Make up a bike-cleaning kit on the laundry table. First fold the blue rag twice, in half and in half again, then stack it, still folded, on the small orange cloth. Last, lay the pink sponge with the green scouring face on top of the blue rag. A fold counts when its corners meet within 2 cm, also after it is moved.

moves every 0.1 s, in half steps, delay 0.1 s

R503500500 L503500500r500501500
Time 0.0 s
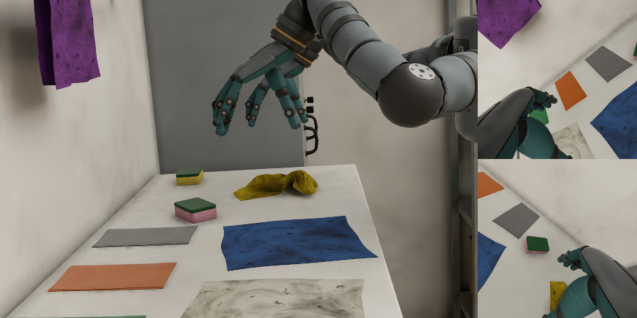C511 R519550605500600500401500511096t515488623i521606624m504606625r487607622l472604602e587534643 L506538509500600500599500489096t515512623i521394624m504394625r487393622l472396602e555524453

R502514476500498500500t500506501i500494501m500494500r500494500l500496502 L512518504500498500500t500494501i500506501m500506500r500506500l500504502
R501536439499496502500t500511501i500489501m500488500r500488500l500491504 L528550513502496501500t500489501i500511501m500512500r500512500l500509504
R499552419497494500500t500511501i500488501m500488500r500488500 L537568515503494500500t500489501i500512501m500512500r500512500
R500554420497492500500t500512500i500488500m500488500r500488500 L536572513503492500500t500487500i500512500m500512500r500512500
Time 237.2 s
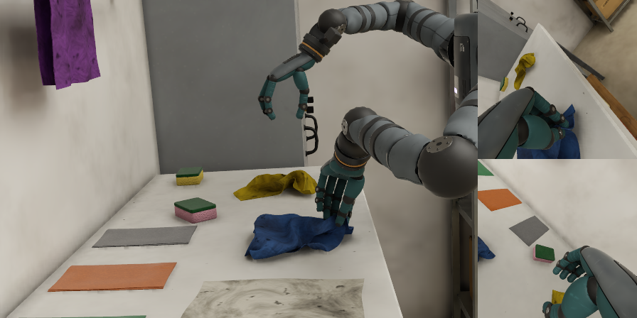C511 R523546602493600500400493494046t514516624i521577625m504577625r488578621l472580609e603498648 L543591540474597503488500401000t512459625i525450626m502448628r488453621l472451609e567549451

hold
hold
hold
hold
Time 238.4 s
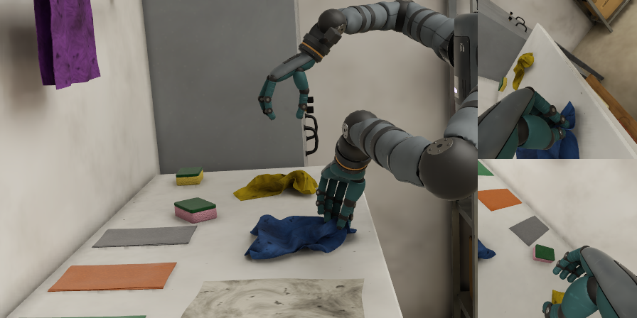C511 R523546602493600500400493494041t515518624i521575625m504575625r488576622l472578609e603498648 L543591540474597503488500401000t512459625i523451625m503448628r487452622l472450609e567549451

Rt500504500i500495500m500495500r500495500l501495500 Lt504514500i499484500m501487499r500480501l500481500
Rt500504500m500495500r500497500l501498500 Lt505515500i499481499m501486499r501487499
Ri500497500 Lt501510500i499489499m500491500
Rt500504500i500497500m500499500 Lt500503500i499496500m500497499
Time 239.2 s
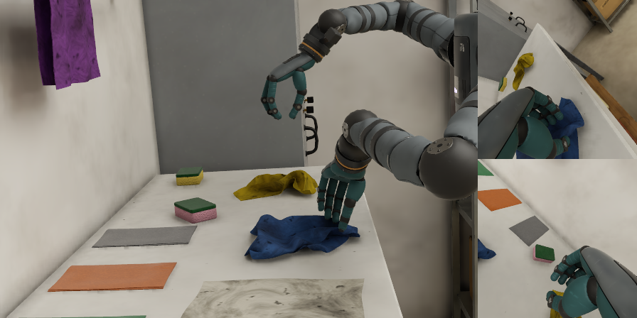C511 R524546601493600500400493494017t516532623i521563625m504566625r488568621l473570609e603498648 L543590540474597503488500401028t515474624i521432625m504432625r488431621l472429609e566548450

R510512485m500501500 L507460488498498499500t500501500
R511514480500502500500 L500464482500490497500
R511518473500504500500 L490466474501480493500
R514522467500506497500 L485468465500470490500
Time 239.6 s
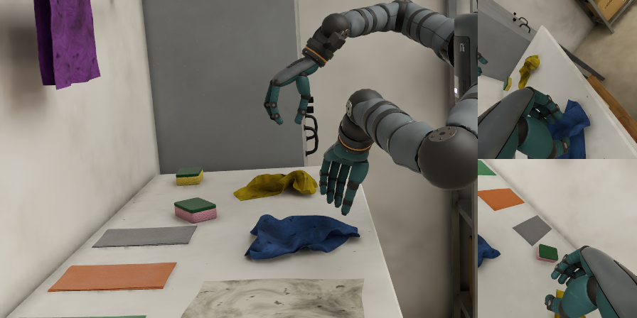C511 R525549598493600500400493495026t515526625i521567625m504567625r488568621l473570609e600497647 L544581536476597502494500400029t515475624i521431625m504431625r488430621l472428609e566543448

R516524461500506497500 L480472455500460487500
R518526458500508497500 L476476450501454486500
R517526457500508497500 L476478450503452487500
R517528457500508497500 L476484450503452490500t500498500i500501500m500501500r500501500l500501500
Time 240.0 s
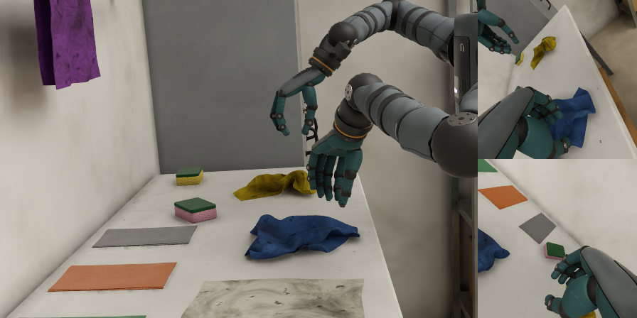C511 R529555589495600500400495500026t515526625i521567625m504567625r488568621l473570609e593495643 L539575526486599496525500403029t515475624i521431625m504431625r488430621l472428609e571538442

R518530455500508497500 L478492451502454491500t501493499i500503500m500502500
R519530454500508497500 L478494451503456493500t500498500i500501500m500501500
R520532450497508497500 L475494449503454493500t500501500
R523534446497510497500 L473496445503452493500
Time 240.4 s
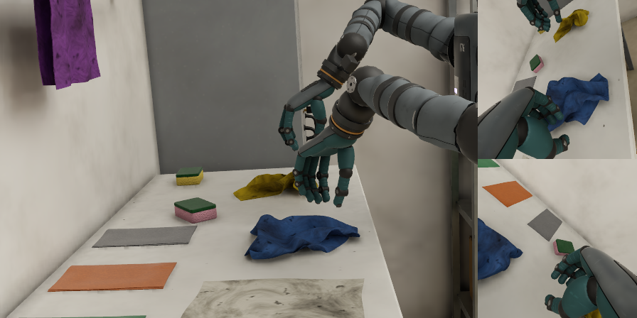C511 R532562579497600500400497506026t515526625i521567625m504567625r488568621l473570609e582494637 L534573515494600496557500418024t515472624i521433625m504432625r488431621l472429609e577534436

R524534445497510497500 L473498445502452494500
R524536442496510499500 L476498447502454494500
R523538444497510500500e440512438 L479496452502458494500
R522540448498508499500e445516435 L483498461501466496500
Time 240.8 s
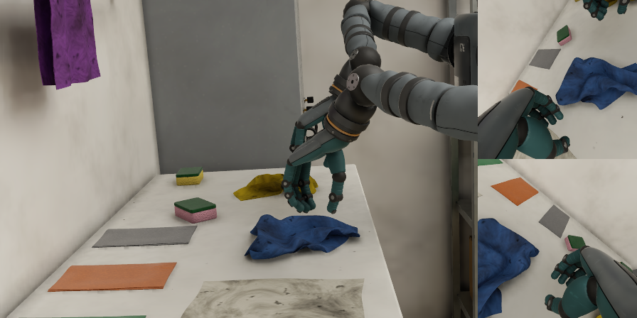C511 R537570566499600498401499514026t515526625i521567625m504567625r488568621l473570609e568496624 L528572503501600497582498444027t515474624i521432625m504432625r488431621l472429609e582531433

R520540450498508499500 L489498473501474498500
R518540453498508499500 L495498483501484498500
R516540459498506499500 L501500493500492500500
R513542462499504502500 L501500498
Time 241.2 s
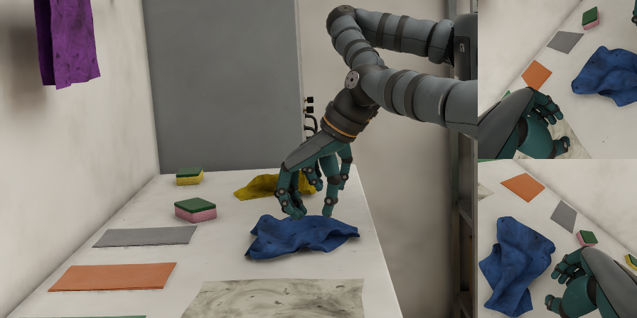C511 R541579555500600497402500520026t515526625i521567625m504567625r488568621l473570609e559503610 L525572497504600499591496459027t515474624i521432625m504432625r488431621l472429609e583529432

R512544463500504503500 L502502501500498500500
R510534472500504503500
R504514488
R503502500
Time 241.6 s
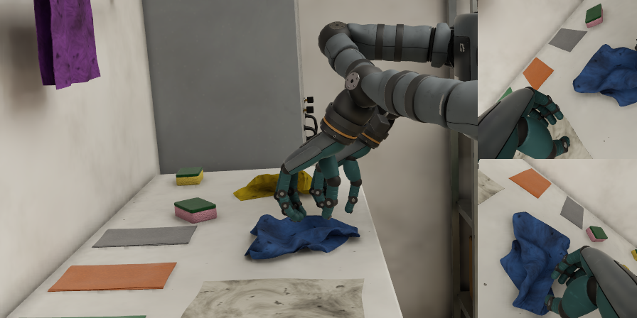C511 R542587548498600497403499522026t515526625i521567625m504567625r488568621l473570609e554510602 L525573497504600499592496460027t515474624i521432625m504432625r488431621l472429609e583529432

hold
hold
hold
R500500503
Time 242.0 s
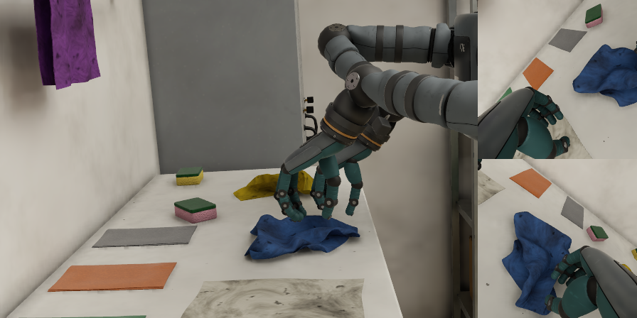C511 R542587548498600497403499522026t515526625i521567625m504567625r488568621l473570609e555510602 L525573497503600499592496460027t515474624i521432625m504432625r488431621l472429609e583530432

R501500506 L503498503
hold
hold
hold
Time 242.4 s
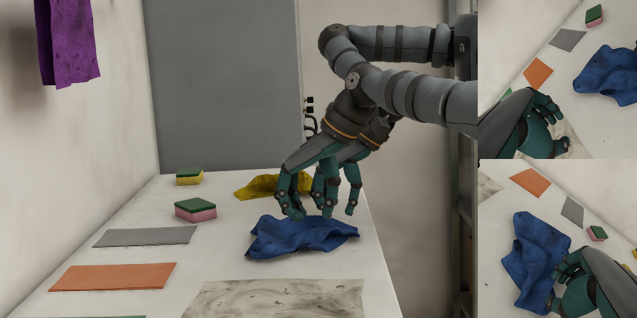C511 R542587548498600497403499522026t515526625i521567625m504567625r488568621l473570609e555510602 L525573497504600499592496460027t515474624i521432625m504432625r488431621l472429609e583530432

R505496532
R508492560
R510490570498500499500
R511490566
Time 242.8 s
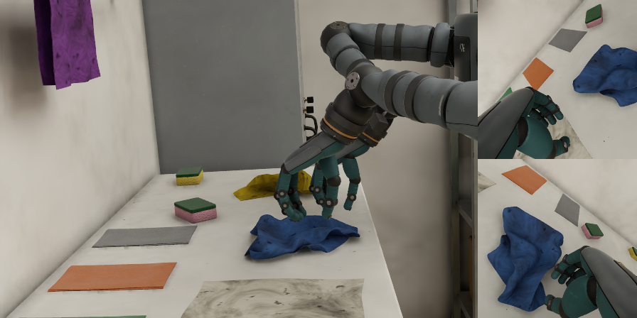C511 R543586558498600497403499522026t515526625i521567625m504567625r488568621l473570609e559508613 L525573498504600499592496460027t515474624i521432625m504432625r488431621l472429609e583530432

R507494539
R503498513
hold
hold
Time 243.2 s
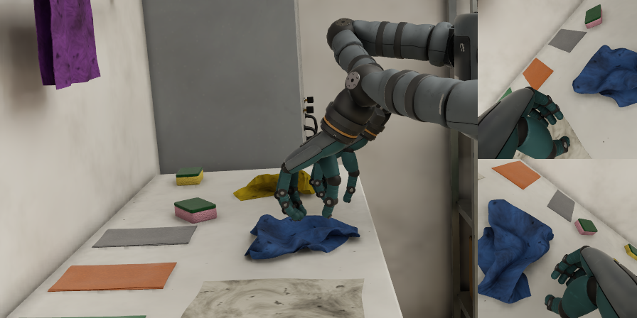C511 R544585563498600496402499522026t515526625i521567625m504567625r488568621l473570609e562507619 L525573498503600499592496460027t515474624i521432625m504432625r488431621l472429609e583530432

R502502491503486500500t500502500i500498500m500498500r500498500l500497500
R502504481506472499500t500505499i500499500m500499500 L503500503
R500508477507470501500t501514497i500494499m500497499
R500514477507474501500t500502500i499500500m500499500
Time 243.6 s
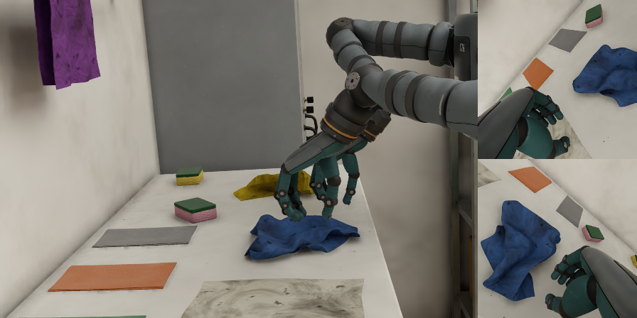C511 R543586560499600500400499506019t515531624i521565625m504566625r488566621l473567609e561507617 L525573497504600499592496460027t515474624i521432625m504432625r488431621l472429609e583530432

R504518480506480499500t501508498i500496499m500497499e488500480
R504518480503486500500t499493502i500501501m500500501
R502520478502492501500t500495501
R504526480500496500500i500502501
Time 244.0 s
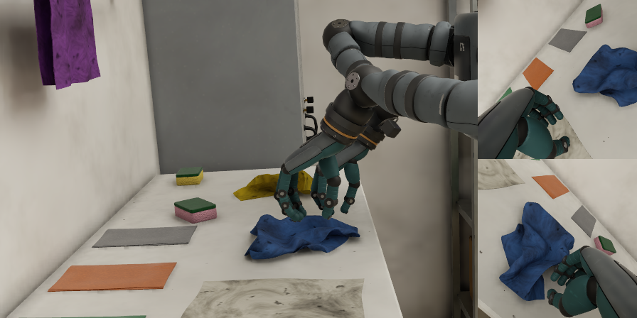C511 R543591555499600503400499495018t515532624i521564625m504565625r488566621l473567609e558508612 L525573497503600499592496460027t515474624i521432625m504432625r488431621l472429609e583529432

R503528484
R503526490t500499500
R504520495
R502514501499500502500
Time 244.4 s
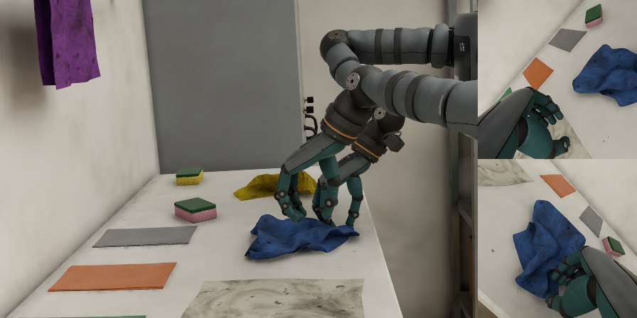C511 R544596552499600503400499494021t515529624i521565626m504565626r488566621l473567609e556514608 L525573497504600499592496460027t515474624i521432625m504432625r488431621l472429609e583529432

R502508501
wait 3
R503506503
Rt500499500
hold
R503508503
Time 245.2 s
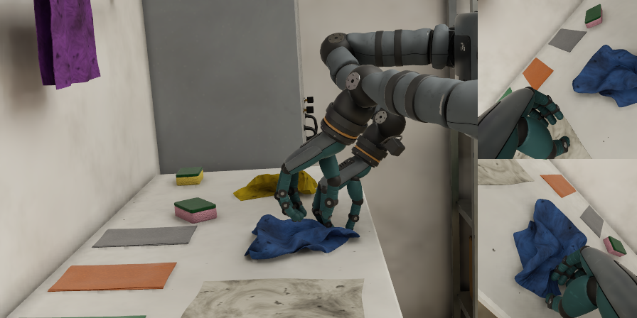C511 R543597552498600502400498494021t515529624i521564625m504565626r488566621l473567609e556515608 L525573497503600499592496460027t515474624i521432625m504432625r488431621l472429609e583529432

Ri501502500
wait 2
Rt500503501i500497501m500495500r500496500l500495500
Rt500504501m500494500r500495500
Ri500496500l500495500
Rt501507500i500494500m500494500r500495500l500494500
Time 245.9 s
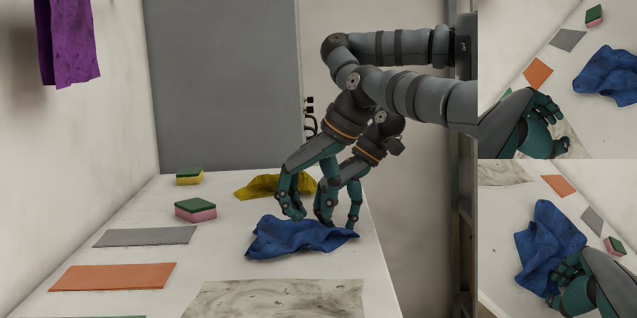C511 R543597552498600502400499494016t514530625i521561626m504560626r488561621l473562609e556515608 L525573497503600499592496460027t515474624i521432625m504432625r488431621l472429609e583529432

R502508504t501508499i500494499m500494499r500495500l500494500
R502506504t501509499i500495500m500494499r500495500l500494500
Rt501509499i500494500m500494500r500495500l500494500
Rt501508499m500495500r500495500l500494500
